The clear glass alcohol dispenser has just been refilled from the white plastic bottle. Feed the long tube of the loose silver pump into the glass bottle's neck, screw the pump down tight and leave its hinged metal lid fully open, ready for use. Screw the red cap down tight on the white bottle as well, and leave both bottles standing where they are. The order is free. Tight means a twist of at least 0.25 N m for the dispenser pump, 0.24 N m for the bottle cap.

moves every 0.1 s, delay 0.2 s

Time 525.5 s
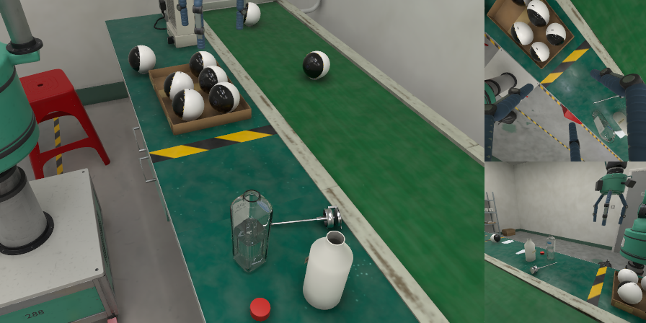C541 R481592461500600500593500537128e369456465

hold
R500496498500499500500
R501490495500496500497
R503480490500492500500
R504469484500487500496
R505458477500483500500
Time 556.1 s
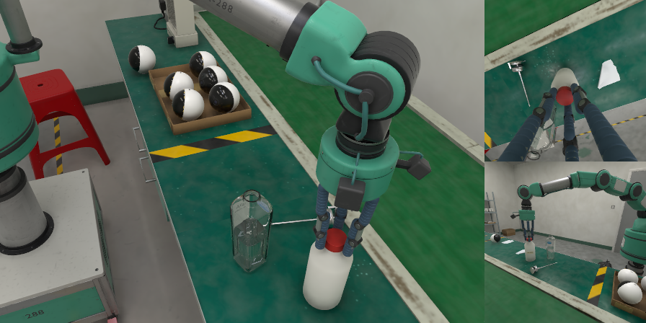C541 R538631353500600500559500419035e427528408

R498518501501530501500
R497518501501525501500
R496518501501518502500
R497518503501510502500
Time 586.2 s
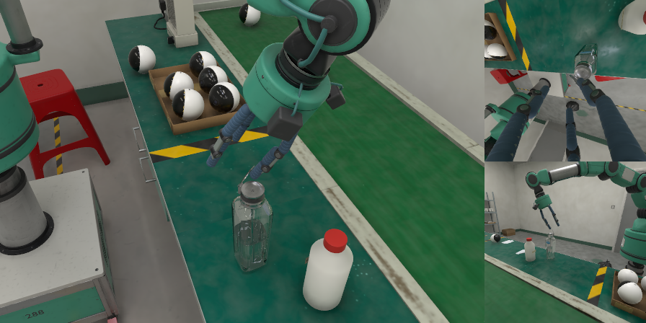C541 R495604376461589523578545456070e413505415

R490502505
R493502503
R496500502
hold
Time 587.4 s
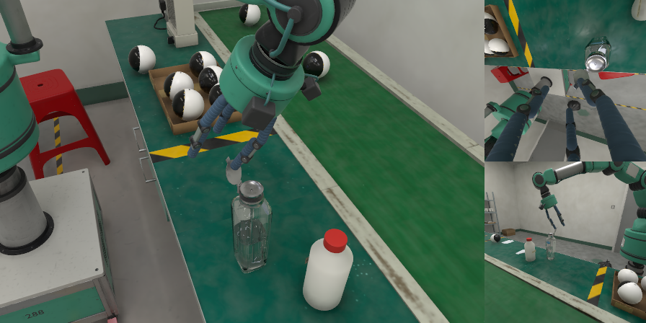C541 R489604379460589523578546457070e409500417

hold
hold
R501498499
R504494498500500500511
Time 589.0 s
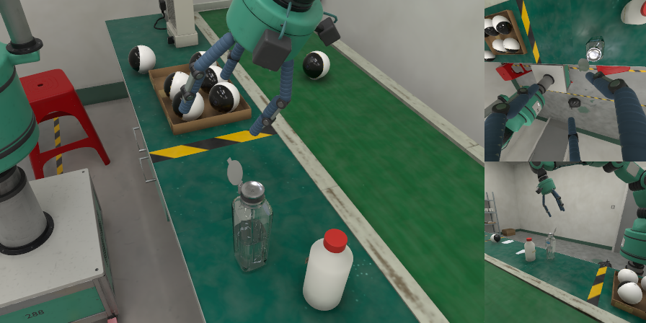C541 R492582377461589523578545456110e409496417

hold
hold
hold
hold
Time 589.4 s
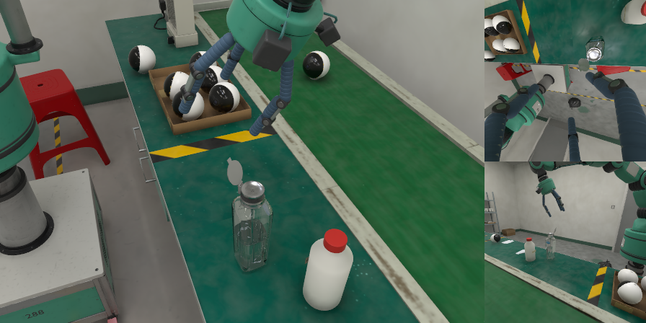C541 R492582377461589523578546456110e409496417

hold
hold
hold
hold
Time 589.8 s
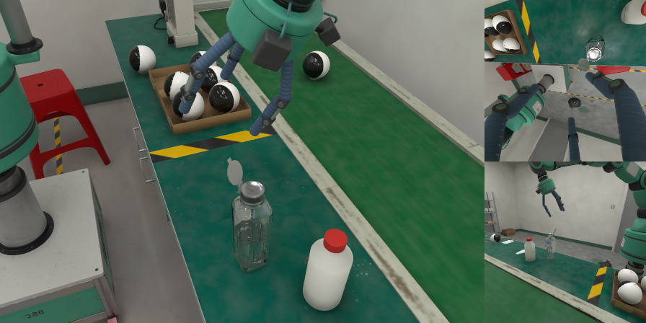C541 R492582377461589523578546456110e409496417

done
